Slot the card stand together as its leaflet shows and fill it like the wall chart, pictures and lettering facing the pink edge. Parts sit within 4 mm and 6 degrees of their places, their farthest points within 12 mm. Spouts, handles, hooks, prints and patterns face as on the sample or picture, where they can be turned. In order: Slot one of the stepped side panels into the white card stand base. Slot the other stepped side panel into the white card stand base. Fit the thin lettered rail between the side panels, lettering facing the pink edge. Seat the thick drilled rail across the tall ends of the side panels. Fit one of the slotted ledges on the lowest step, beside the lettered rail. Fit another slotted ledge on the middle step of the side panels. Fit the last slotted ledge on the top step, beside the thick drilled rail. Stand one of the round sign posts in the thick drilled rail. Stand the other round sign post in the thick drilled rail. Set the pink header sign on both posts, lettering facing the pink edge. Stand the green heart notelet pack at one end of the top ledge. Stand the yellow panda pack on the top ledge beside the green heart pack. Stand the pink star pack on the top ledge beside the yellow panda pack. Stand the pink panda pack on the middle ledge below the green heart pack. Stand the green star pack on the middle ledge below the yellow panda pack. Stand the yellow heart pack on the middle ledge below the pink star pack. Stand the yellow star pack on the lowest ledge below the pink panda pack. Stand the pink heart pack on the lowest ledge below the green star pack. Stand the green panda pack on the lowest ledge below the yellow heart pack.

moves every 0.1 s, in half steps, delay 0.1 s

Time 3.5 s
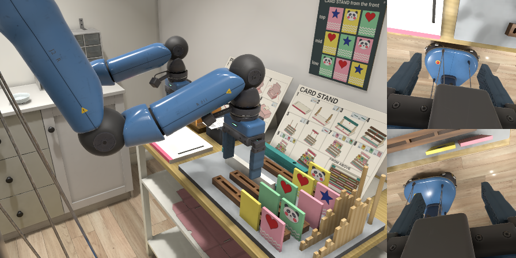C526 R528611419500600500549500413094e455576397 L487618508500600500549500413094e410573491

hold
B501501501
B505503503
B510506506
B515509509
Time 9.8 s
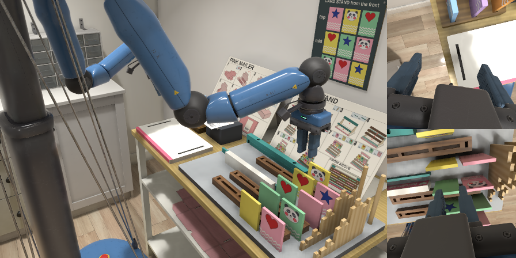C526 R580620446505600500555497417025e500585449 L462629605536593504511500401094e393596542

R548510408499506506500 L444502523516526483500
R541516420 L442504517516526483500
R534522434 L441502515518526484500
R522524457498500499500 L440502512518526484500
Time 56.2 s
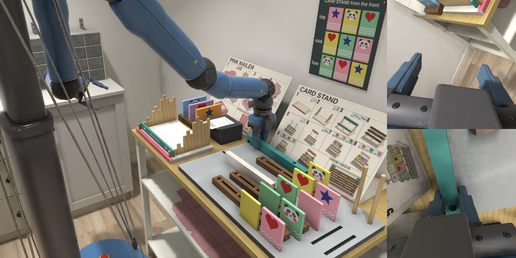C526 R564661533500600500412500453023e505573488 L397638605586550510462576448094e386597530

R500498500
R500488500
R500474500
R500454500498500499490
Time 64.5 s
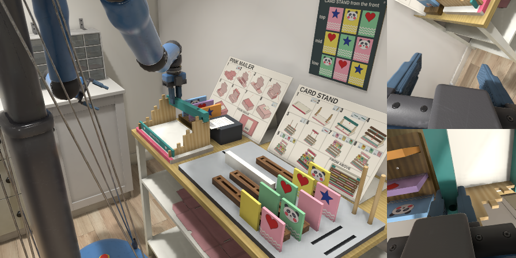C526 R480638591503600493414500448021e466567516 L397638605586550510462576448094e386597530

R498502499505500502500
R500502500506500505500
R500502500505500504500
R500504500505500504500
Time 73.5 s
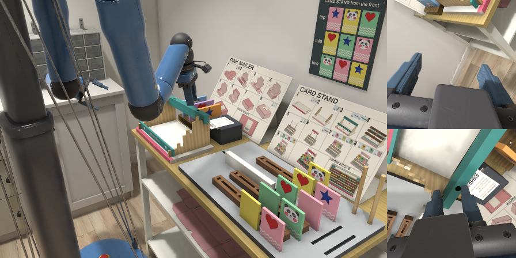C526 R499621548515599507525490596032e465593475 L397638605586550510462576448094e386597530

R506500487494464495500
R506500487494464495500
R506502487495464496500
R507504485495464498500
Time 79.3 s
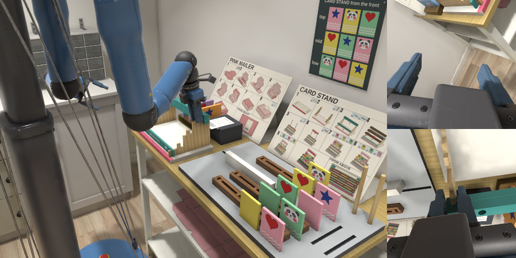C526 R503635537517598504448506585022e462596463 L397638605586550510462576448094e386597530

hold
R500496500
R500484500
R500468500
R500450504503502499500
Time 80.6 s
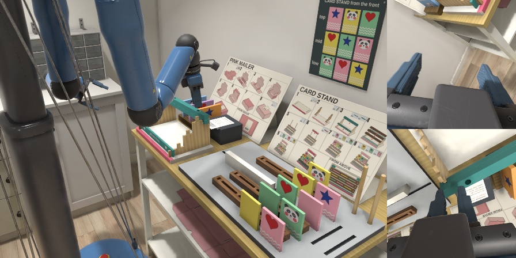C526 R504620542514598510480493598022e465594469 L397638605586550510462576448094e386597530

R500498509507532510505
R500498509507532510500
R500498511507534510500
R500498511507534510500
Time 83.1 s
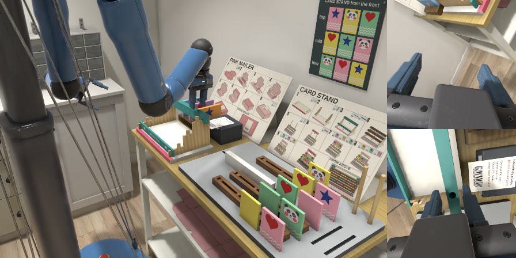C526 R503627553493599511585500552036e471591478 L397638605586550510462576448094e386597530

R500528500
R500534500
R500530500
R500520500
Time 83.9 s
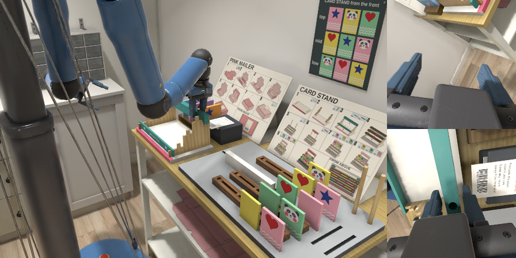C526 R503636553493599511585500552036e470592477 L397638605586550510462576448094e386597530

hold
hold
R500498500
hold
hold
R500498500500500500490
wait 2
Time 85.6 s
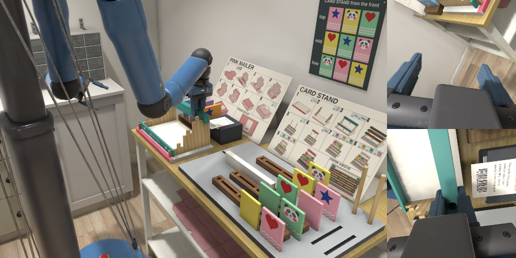C526 R503635553493599511585501552021e470592477 L397638605586550510462576448094e386597530

R498508499
R498510499
R498510499
R499510497
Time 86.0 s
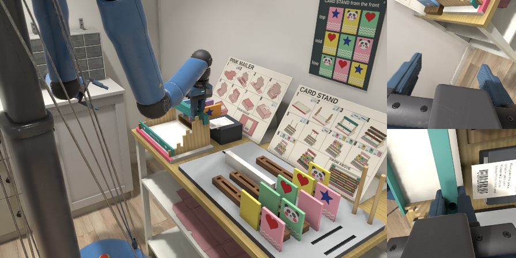C526 R503637553493599511585500552021e470592477 L397638605586550510462576448094e386597530

R499512497
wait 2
R499514497
R499516497
hold
R500516500
R500516500500498500500
R503516499
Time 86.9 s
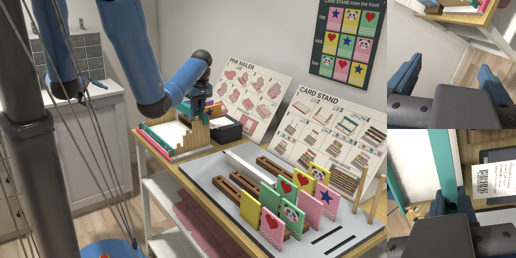C526 R503637553493599511585500552021e470592477 L396638604586550510462577448094e386597530

R504516500
R504516502500496500500
R505516502
R506510501496496498500
hold
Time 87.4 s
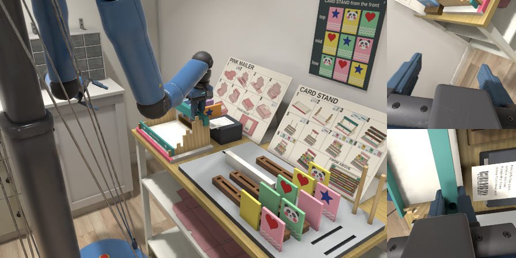C526 R503638553492599513585500553021e470592476 L397638605586550510462577448094e386597530

R501504498
R497504497495500498500
R495504496495502498500
R495504496
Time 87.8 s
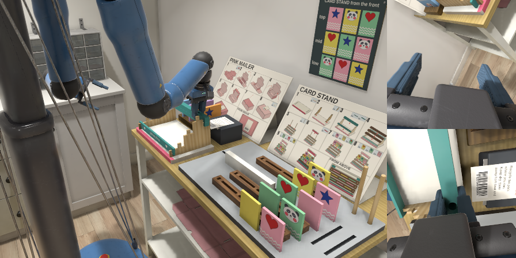C526 R504638553492599513585500553021e471592476 L397638605586550510462576448094e386597530

hold
hold
R497510492496502498500
R498516490498502499500
R499520488497502501500
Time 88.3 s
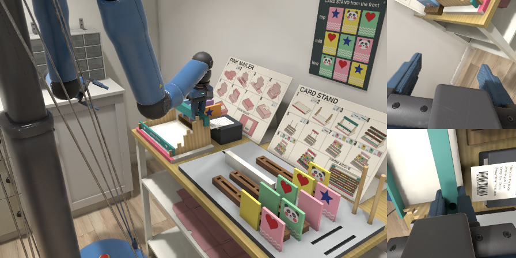C526 R503638553492599513585500553021e470592476 L397638605586550510462576448094e386597530

R497520488
R498524486497500501500
R498530486
hold
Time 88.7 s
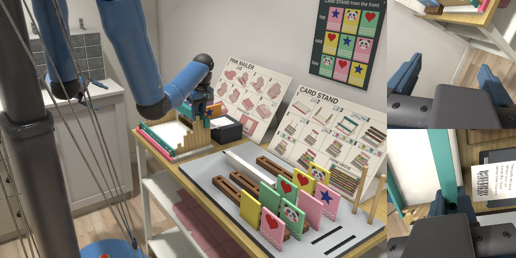C526 R504639552492599515585499553021e470592475 L397638605586550510462577448094e386597530

R494530489
hold
hold
R498530486
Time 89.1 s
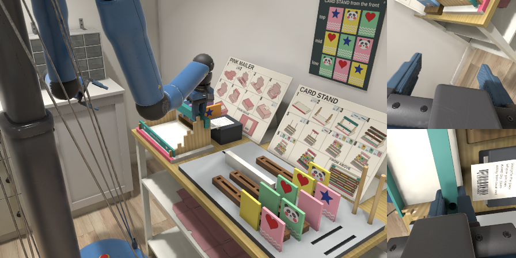C526 R504639552492599515585499553021e470592475 L396638605586550510462577448094e386597530

R499530484
hold
hold
L516498509499500506494
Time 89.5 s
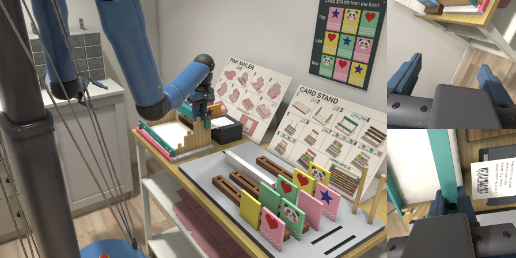C526 R504639551492599515585499553021e470592474 L396638604586550510462577448094e386597530

L534496518500500513479
L555492523499500522500
L574490527498500528462
L584488523498500534500
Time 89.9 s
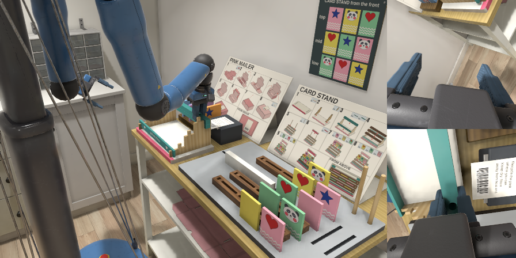C526 R504639551492599515585499553021e470592474 L403637608581558510454572448093e386597528

L588488514499502537460
L587490498499500537473
L583492483499500537466
L577494467499500537500
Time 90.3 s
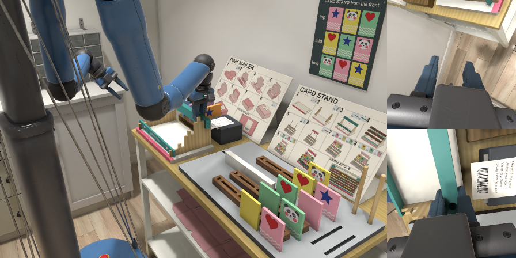C526 R504639551492599515585499553021e470592474 L422634610562578508436556447037e385597526

L569498454499500537477
L563502439499500537500
L556506425498502534500
L546516413498502534500
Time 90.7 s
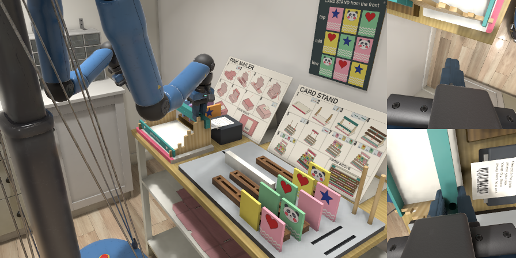C526 R504639551492599515585499553021e470592474 L435634602540591508424538447000e382596525

L536524406499500532500
L528536409497500525500
L524546419496502518500
L518552442498502510500
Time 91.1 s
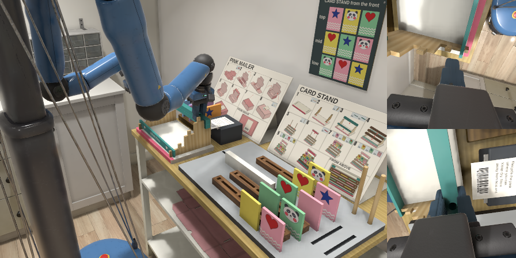C526 R504639551492599515585499553021e470592474 L445639580514599507417516447000e378596525

L513550466498500504500
L509542484
L504530495
L502516501
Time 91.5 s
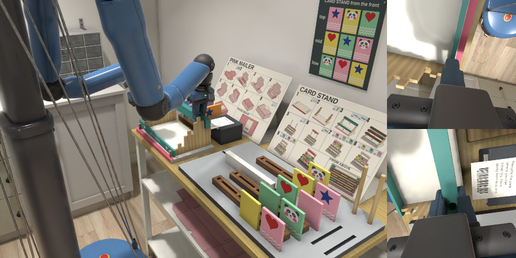C526 R504639551492599515585499553021e470592474 L448649571509599506416511447000e375596525

hold
hold
hold
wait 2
L505500502
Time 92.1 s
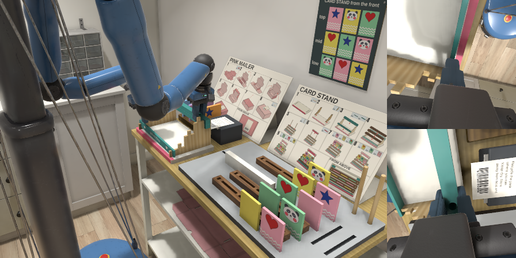C526 R504639551492599515585499553021e470592474 L448652571509599506416511447000e375596525

hold
hold
hold
L502504501
L502508501
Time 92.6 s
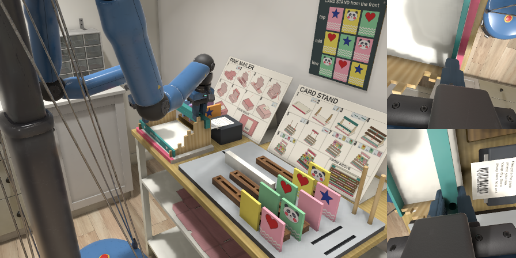C526 R504639551492599515585499553021e470592474 L448651571509599506416511447000e376596525

L503510499
L501512498
L500512500
L500510500
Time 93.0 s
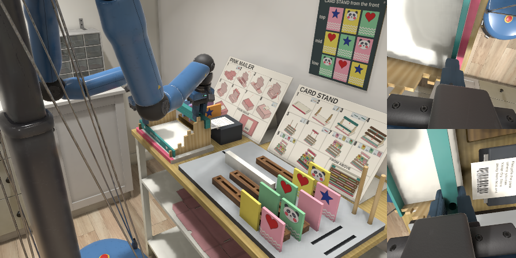C526 R504639551492599515585499553021e470592474 L448653571509599506416511447000e375596525

L502510501
L502510501
L502510501
L502510501
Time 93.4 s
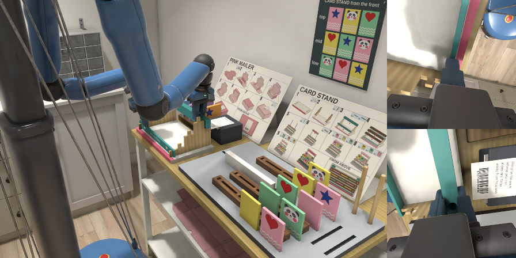C526 R504639551492599515585499553021e470592474 L448655571509599506416511447000e375596525

L502510501
hold
hold
R497530488 L502508501499500502500
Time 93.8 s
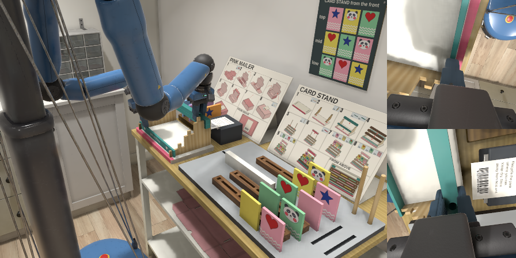C526 R504639551492599515585499553021e470592474 L448656571510599506416511447000e375596525

R498530486
hold
hold
R497530488 L502496501
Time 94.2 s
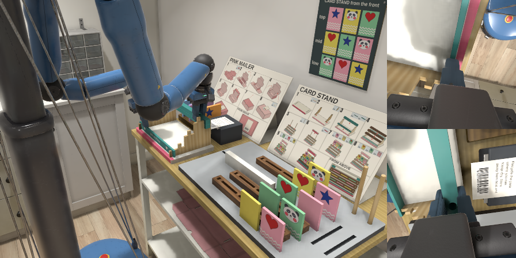C526 R504639551492599515585499553021e470592474 L448656571509599506416511447000e375596525

R495528491 L504480502
R496516494 L505454504
R498504499497500501511 L500438509
R500502500 L493436530499500497500
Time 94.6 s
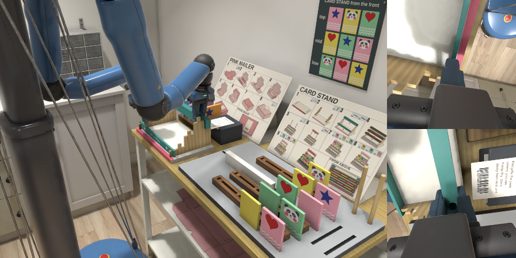C526 R504639551491599515585500553021e470593474 L448649572509599506416511447000e376596525

R500498500 L484440554500500491500
R499486497 L477452575501500483500
R501468498 L476464588502500477510
R503452499 L470476590502500472507
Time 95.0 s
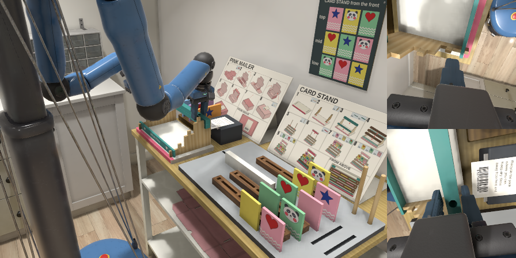C526 R504637551491599514585500553032e470592475 L444637585519598506417519447000e379596525

R507444494 L463484586501498468525
R522454477 L454492578502498466500
R539472458500500500507 L446498566504500467539
R557492442 L437502551504498467500
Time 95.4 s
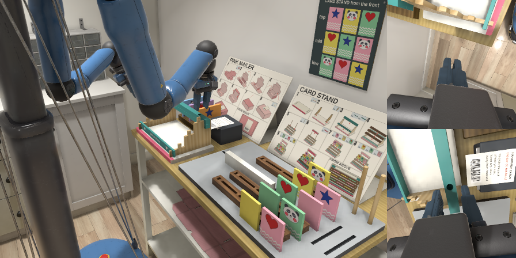C526 R508626548491599514585500553032e472592475 L435634603543590506425540447004e383597526

R569506430498500499515 L432504537502498466540
R571516425495500498500 L428506524502500466538
R572520427495500498509 L422508513502500466540
R572524427495500498500 L419512499502498466500
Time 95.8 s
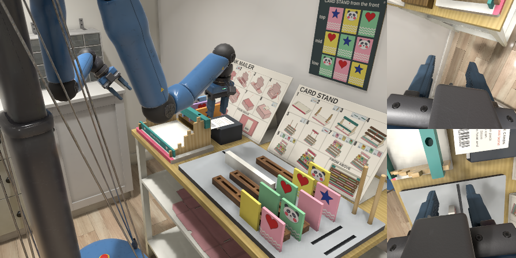C526 R523628532492599512585500553049e475593470 L420635611565575508439559448060e385597526

R572526427494500495500 L418512487502498466522
R571526427494500495500 L427510478501500470500
R572526427494500495500 L439510475500500476505
R572526427494502495500 L455508477500500485500
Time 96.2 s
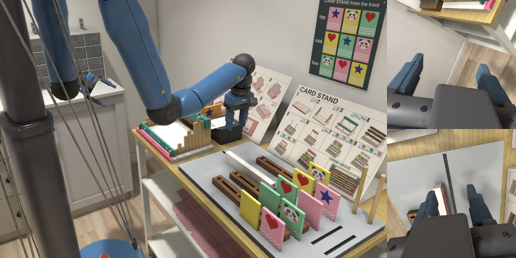C526 R539634516494599508585501553049e478593467 L403637608582556510456574448094e386597529

R572526427494502495500 L471506482500500491500
R572526427494500495500 L487504490498502495500
R572526427494500495500
R572528429493500497500
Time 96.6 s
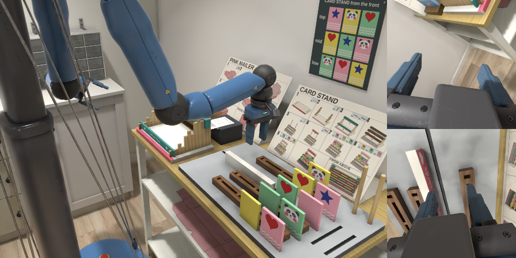C526 R555639500497600504585500552049e484591464 L397638605586550510462577449094e386597530

R572530429495500498500
R569532430497500497500
R566534433497500497500
R556536444
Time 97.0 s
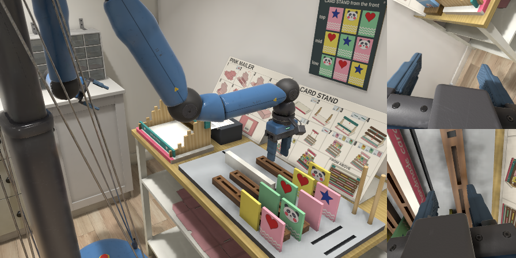C526 R569646486499600501585501552049e494588462 L397638605586550510461576448094e386597530

R546538457
R529534474499500497500
R515526487
R504516495
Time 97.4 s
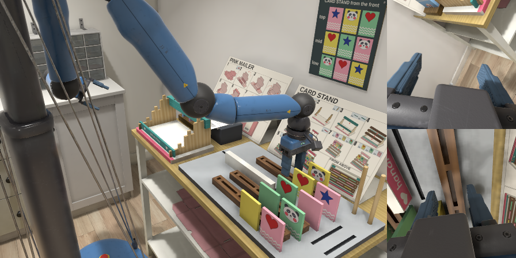C526 R580655476499600500585501552049e502584460 L397638605586550510461576448094e386597530

hold
hold
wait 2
L498500499
L496500498
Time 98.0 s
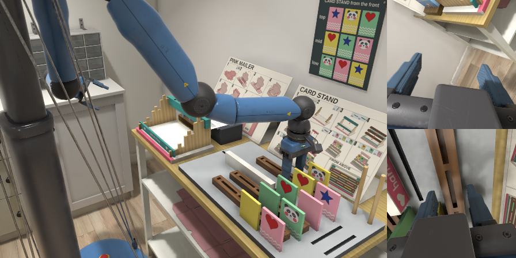C526 R580656475500600500585500552049e503583460 L397638605586550510461576448094e386597530

hold
hold
hold
R501512498
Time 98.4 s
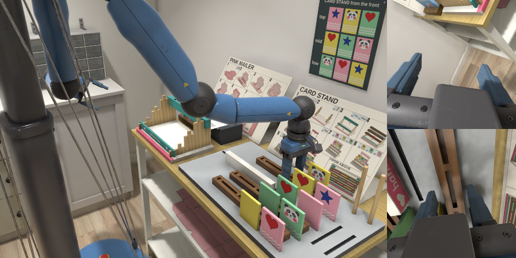C526 R580656475500600500585500552049e503583460 L397638605586550510461576448094e386597531

R501524498
R500526500
R500522500
R500512500
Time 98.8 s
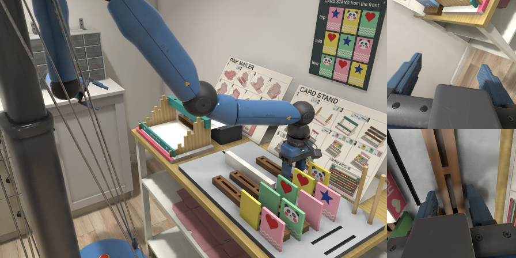C526 R580661475500600500585500552049e504583460 L397638605586550510461576448094e386597531

hold
hold
R498500499500500500479
hold
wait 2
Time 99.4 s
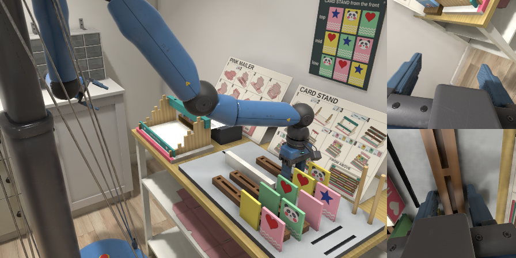C526 R580662475500600500585500552049e504582460 L397638605586550510461576448094e386597531

hold
hold
R500498500
R500488500
R500472500500500500490
